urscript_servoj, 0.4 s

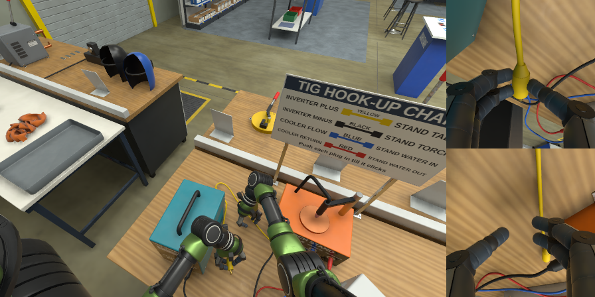R joints -19 23 60 31 -105 76, 496 -42 80, -12 -19 -98, 64 -76 6, 28, tips 0 -23 145, 12 22 147, -12 22 147. L joints -25 -16 114 37 -79 134, 306 23 137, -20 -5 -98, 26 -96 0, 14, tips 0 16 144, 12 -17 146, -12 -14 146. Torso joints 834. Base. Camera 112 14 978, 66 11 -74, 17 -99 0
servoj([-0.3288, 0.3970, 1.0444, 0.5361, -1.8337, 1.3208]) # right
rq_move(198) # right
set_thumb([0.000, -0.023, 0.145]) # right
set_index([0.012, 0.022, 0.147]) # right
set_middle([-0.012, 0.022, 0.147]) # right
servoj([-0.4435, -0.2797, 1.9938, 0.6432, -1.3825, 2.3419]) # left
rq_move(227) # left
set_thumb([0.000, 0.016, 0.144]) # left
set_index([0.012, -0.017, 0.146]) # left
set_middle([-0.012, -0.014, 0.146]) # left
set_torso([0.834])
set_base([0.000, 0.000, 0.0000])

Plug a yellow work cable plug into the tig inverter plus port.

servoj([-0.2562, 0.3759, 1.0162, 0.5383, -1.8044, 1.0825]) # right
rq_move(197) # right
set_middle([-0.012, 0.023, 0.147]) # right
servoj([-0.4437, -0.2800, 1.9946, 0.6424, -1.3819, 2.3428]) # left
rq_move(254) # left
set_thumb([0.000, -0.015, 0.127]) # left
set_index([0.012, 0.011, 0.132]) # left
set_middle([-0.012, 0.012, 0.132]) # left
set_base([0.000, 0.000, -0.0003])
